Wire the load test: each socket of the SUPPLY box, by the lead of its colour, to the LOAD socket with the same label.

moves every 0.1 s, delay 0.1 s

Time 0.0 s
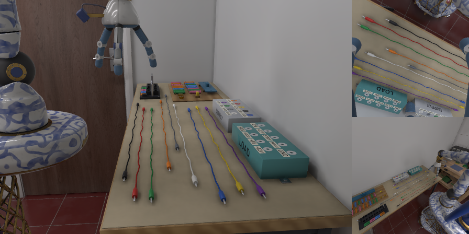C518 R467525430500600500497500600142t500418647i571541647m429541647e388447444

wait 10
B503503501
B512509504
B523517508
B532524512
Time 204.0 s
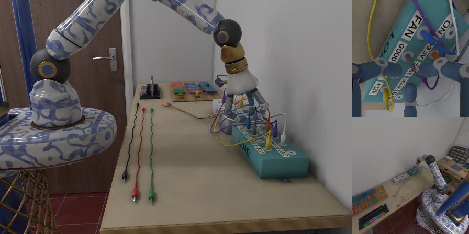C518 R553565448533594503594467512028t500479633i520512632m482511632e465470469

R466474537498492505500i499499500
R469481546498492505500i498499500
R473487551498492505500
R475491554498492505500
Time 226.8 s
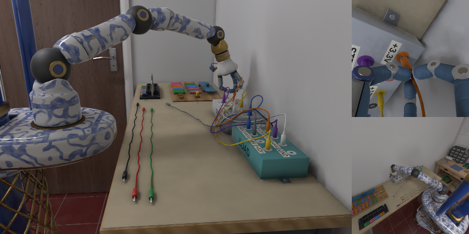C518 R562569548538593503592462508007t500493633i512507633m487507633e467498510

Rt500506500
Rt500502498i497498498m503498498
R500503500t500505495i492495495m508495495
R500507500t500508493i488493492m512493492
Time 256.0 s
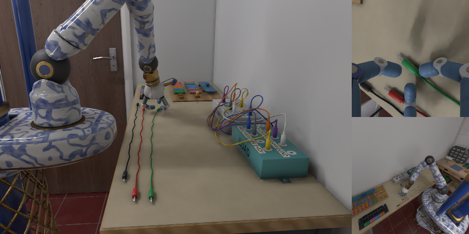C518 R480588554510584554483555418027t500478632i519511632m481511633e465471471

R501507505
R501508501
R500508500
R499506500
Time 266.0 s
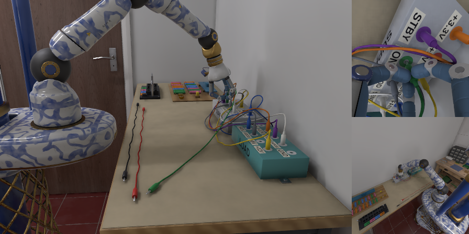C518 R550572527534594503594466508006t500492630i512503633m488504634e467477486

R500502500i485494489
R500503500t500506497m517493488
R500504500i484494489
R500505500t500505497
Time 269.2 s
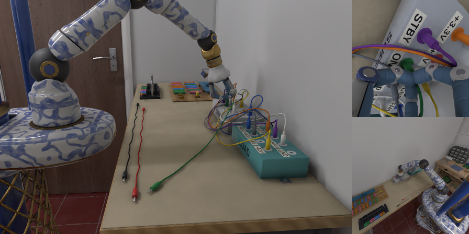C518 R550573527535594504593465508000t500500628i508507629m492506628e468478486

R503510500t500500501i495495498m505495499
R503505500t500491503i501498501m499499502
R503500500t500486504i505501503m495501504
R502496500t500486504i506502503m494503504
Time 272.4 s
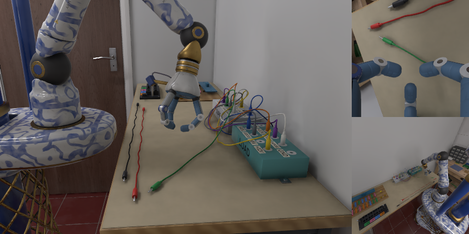C518 R497567420478591464559541570028t500478632i519511633m481511633e448458449

R484530460494491508500
R489531472495492507500
R494528486496494505500
R498522495497496502500
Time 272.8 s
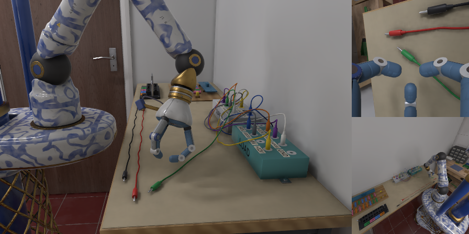C518 R491580404473585455544552573028t500478632i519511633m481511633e456464444

R500512500
hold
R500500500500500500500
R500500500
hold
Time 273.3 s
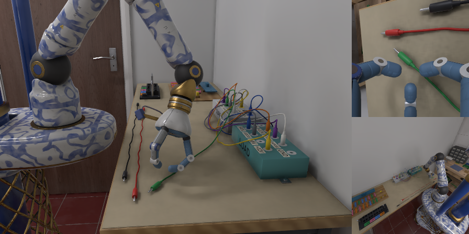C518 R491585404473584453542554573028t500478632i519511633m481511633e460467443

R499502498
R497503495
R496506491
R495508489500501501500
R494508488
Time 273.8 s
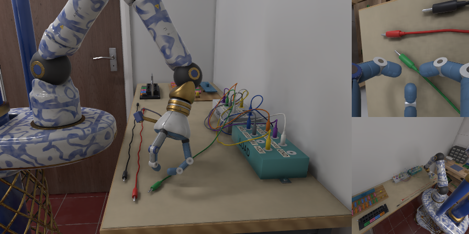C518 R490586402473584453542554573028t500478632i519511633m481511633e460468442

R495508489
R496508492
R498507496
R499508499
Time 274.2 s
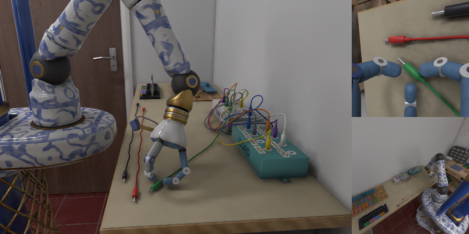C518 R488590397472584453542555572028t500478632i519511633m481511633e462470440

R500508500
R500506500
R499505499t500504501i496499501m504499501
Rt500504500i496500501m504500501
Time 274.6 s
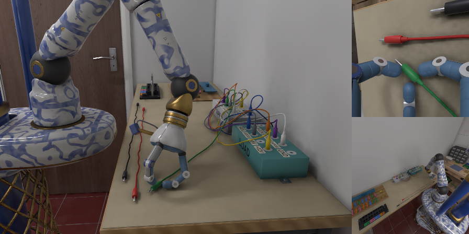C518 R488592397473584453542554572026t500478632i519509632m481508632e463471440

Rt500504500i495500501
Rt500504500i495500501m505500501
Rt500504500i495500500
Rt500504500i495500500m505500500
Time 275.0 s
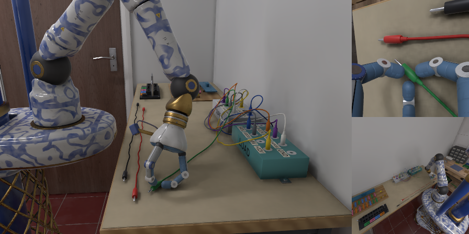C518 R488592397473584453542554573018t500483633i516506632m484506632e463471440

Rt500499500i495500500m505500500
Ri495499500m505500500
Ri500502500m503501500
Rt500502499i497501498m503501498
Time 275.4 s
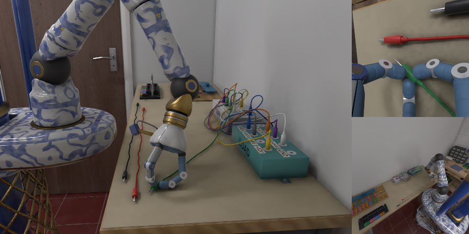C518 R488592397473584453542554573012t500484632i512505632m488504633e463472440

Rt500505498i495500497m505500497
Rt500505498i494499497m506500497
Rt500504498m507499496
Ri492498496
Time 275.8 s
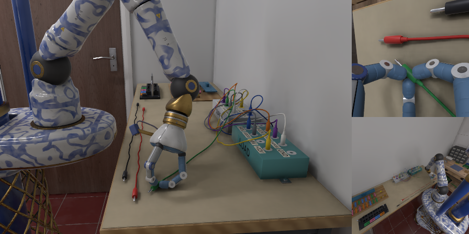C518 R488592397473584453542554573010t500487631i512505632m488504632e463472440

hold
hold
R499500499
R499496499
R499491499t500500501i492498495m508498495
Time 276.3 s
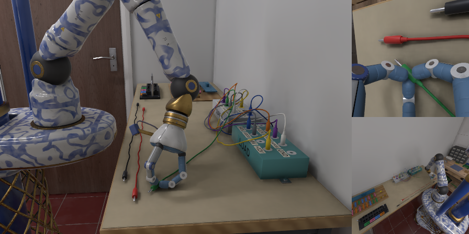C518 R488592397472584453542554573009t500488630i512505632m488504632e463471440

R500486500500501500500
R500479500501502497500m509498495
R502472501503504495500
R508460506505507491500
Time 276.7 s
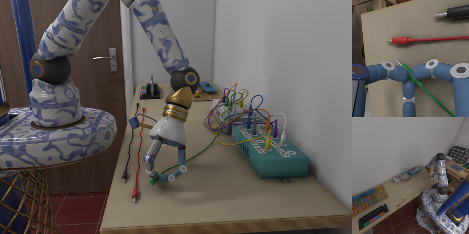C518 R488586397473585454544553572008t500488630i512505632m488504632e459468440

R516452513508510488500t500500501
R526454521509511486500
R534461527509511485500m509499494
R539467532509511485500i492499494
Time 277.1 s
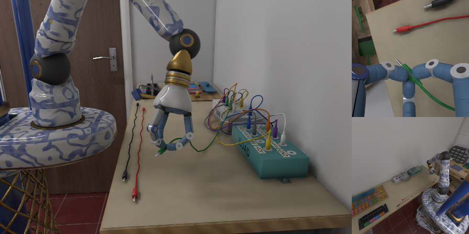C518 R495568403483592466561537570008t500488630i512504632m488504632e446458442

R541472534509511486500
R542476535509511486500
R544480536509511486500t500499501
R544484537509511485500
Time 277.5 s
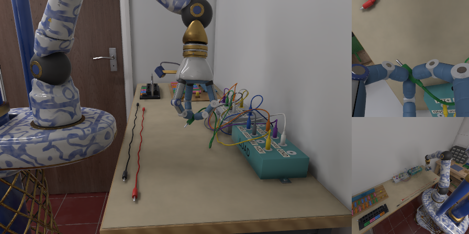C518 R512556418498598480577514562009t500488630i512505632m489505632e443456445

R545488537509510485500
R546491538509510485500t500500501i491499494
R546496539510511485500
R546501539510511485500
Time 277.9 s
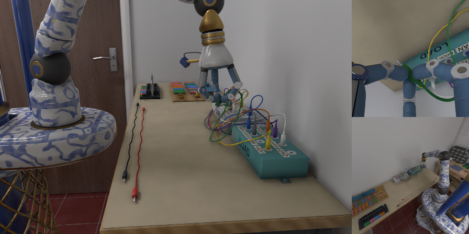C518 R531550434517598492586489549009t500488630i512505632m489505632e446457448

R546504539509511484500t500499501
R546508539509511484500
R545512539509511485500
R544519537509511485500
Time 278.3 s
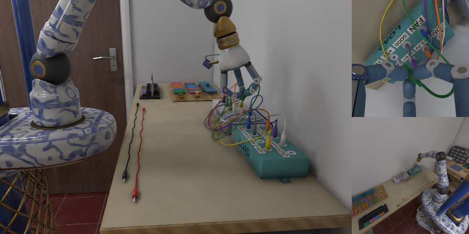C518 R551551451537593500588465532009t500487631i512505632m488505632e453461451

R540524535509510484500t500500501
R530530527507509486500
R518533517506507489500
R508530509504505493500
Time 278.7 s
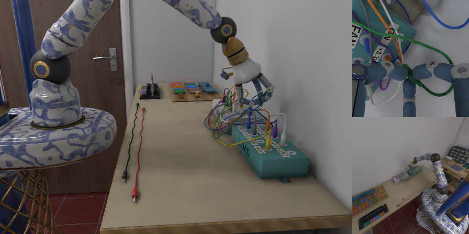C518 R568560466555583504583445513009t500487631i512505632m488505632e463468457

R502523503502503496500
R500513500501501497500t500504498i492497496m508497496
hold
Rm508497495
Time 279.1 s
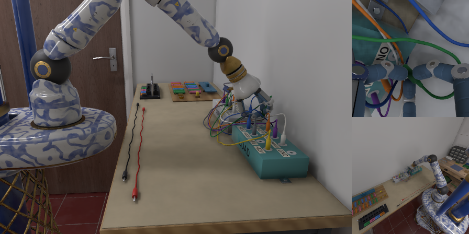C518 R570569468561579505579439507009t500487631i512506632m488505632e467471459

Ri491496495m509497495
R500501501500499501500
R503500504500492501500t500502500
R505499506500485500500m509497494
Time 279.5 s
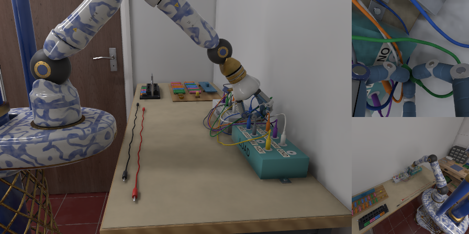C518 R570570468561579505579439507007t500490630i512505633m489505633e467472459

R506498506500482500500
R506497506501481500500
R505497506501481500500
R503498504501481500500
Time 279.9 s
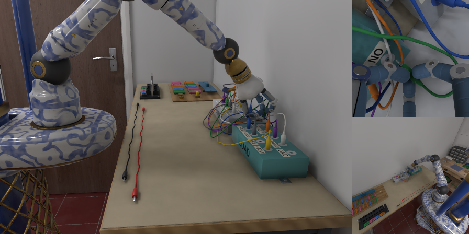C518 R572569471557579520575439526007t500490630i512505633m488505633e469476445

R501499503501481499500
R500500501501481499500e503524466
R499500500501481500500
R498501500500481500500
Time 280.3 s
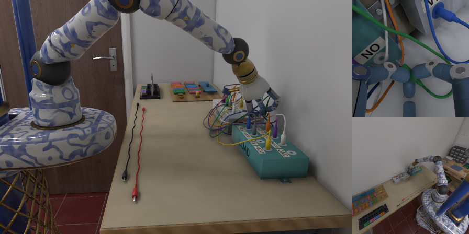C518 R573569473550579535565439546007t500490630i512505633m488505633e471484431

R498503500500481500500
R498504500501481500500
R498506498501483500500
R498507498501485500500
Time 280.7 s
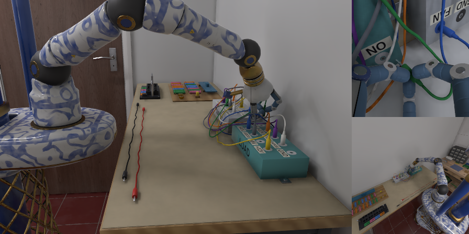C518 R572569473538579548549439562007t500490630i512505633m488505633e473495423

R496505496500490500500
R494502494
R493500493
R493500492
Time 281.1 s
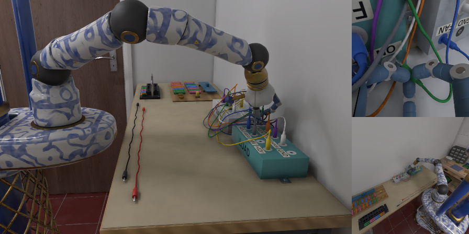C518 R570571472531579553540439568007t500491630i512505633m488505633e474500420

R493500491
R493500492
R495500494
R498500496
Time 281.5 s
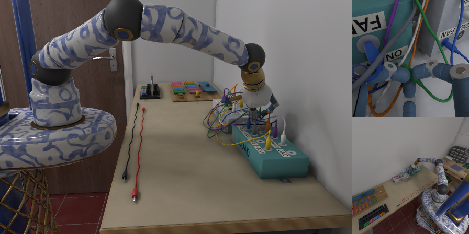C518 R567571469531579553540439568007t500491630i512505633m488505633e472499417

R503500498
R506500500
R508500501
R508500501
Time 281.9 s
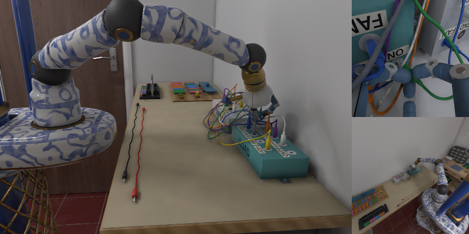C518 R568571469531579553540439568006t500492629i512505633m489505633e472499418

R505500501
hold
R500499500
hold
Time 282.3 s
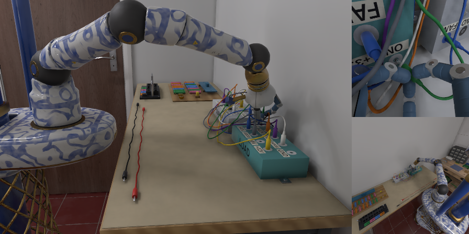C518 R570571470531579553540439568006t500492629i512505633m488505633e474500419

hold
R500498499
R500497498
R500499499
R500502500
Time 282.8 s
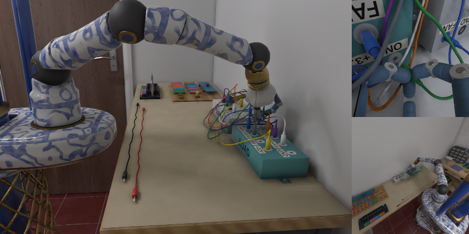C518 R570571469531579553540439568006t500492629i512505633m488505633e474500419

R500504499
R500503499
R500502499
hold
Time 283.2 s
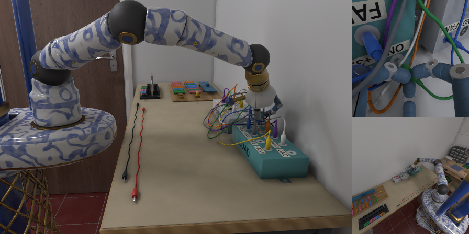C518 R570572469531579553540439568006t500492629i512505633m488505633e474501419

hold
hold
R500499499496500503500
R499499498491500506500
R499498497488499507500t500501500i490496494m510496494
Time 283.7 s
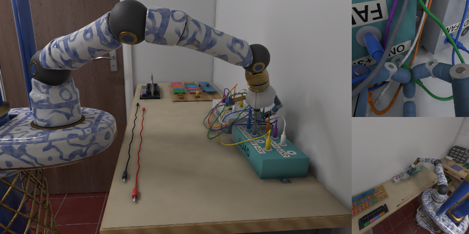C518 R570572469530581551541441569006t500491629i512505633m488505633e474500420

R499498496488499507500
R499499496488500507500
R498499497488500507500t500501500
R499499498492500505500
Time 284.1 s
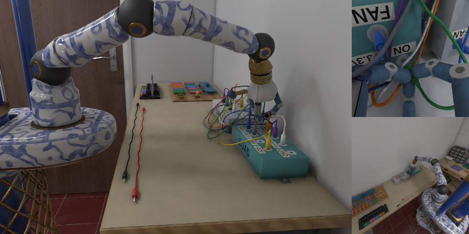C518 R569572468521591536546458578006t500492629i512504634m488504634e478497430

hold
Rm511496493
R499500499500499500500
R500500499
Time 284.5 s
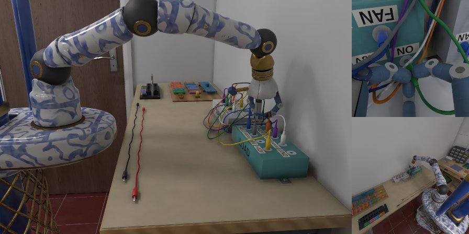C518 R569572467517594530548466581006t500492630i512504634m488504634e479497434

hold
hold
Ri489496493
hold
hold
